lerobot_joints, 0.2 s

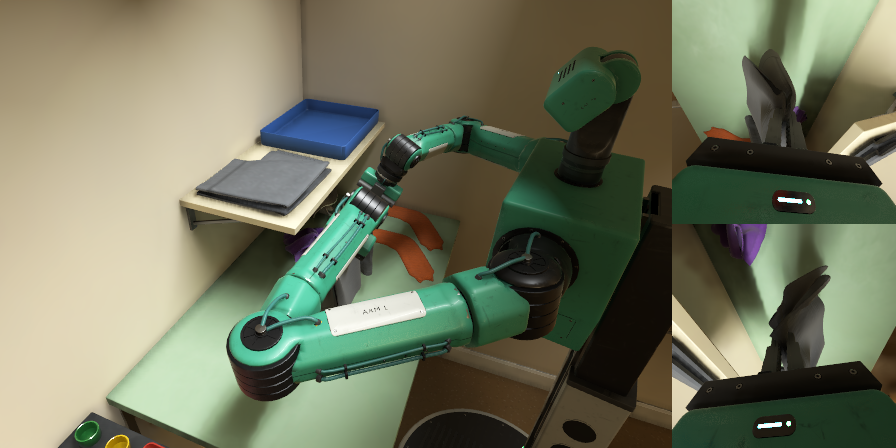R joints 77 38 -76 125 65 -83 -17, 523 -61 299, 37 27 -89, -89 -15 -42, 9. L joints 82 48 -81 135 63 -83 4, 487 131 300, 44 -18 -88, 90 16 41, 8. Torso joints 723. Base. Camera 63 836 953, 43 -71 -56, -85 -53 2
{"right_j1.pos": 77.5, "right_j2.pos": 37.7, "right_j3.pos": -75.6, "right_j4.pos": 124.8, "right_j5.pos": 64.6, "right_j6.pos": -82.7, "right_j7.pos": -17.3, "right_grip.pos": 8, "left_j1.pos": 82.5, "left_j2.pos": 48.2, "left_j3.pos": -81.5, "left_j4.pos": 135.3, "left_j5.pos": 62.9, "left_j6.pos": -83.0, "left_j7.pos": 3.9, "left_grip.pos": 7, "t1.pos": 723.0, "forward.pos": 0.0, "left.pos": 0.0, "turn_left.pos": 0.0}

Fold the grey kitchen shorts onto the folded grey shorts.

{"right_j1.pos": 77.5, "right_j2.pos": 37.7, "right_j3.pos": -75.6, "right_j4.pos": 124.9, "right_j5.pos": 64.6, "right_j6.pos": -82.7, "right_j7.pos": -17.3, "right_grip.pos": 5, "left_j1.pos": 82.5, "left_j2.pos": 48.3, "left_j3.pos": -81.5, "left_j4.pos": 135.4, "left_j5.pos": 62.7, "left_j6.pos": -83.0, "left_j7.pos": 3.9, "left_grip.pos": 4, "t1.pos": 723.1, "forward.pos": 0.0, "left.pos": -0.1, "turn_left.pos": 0.0}
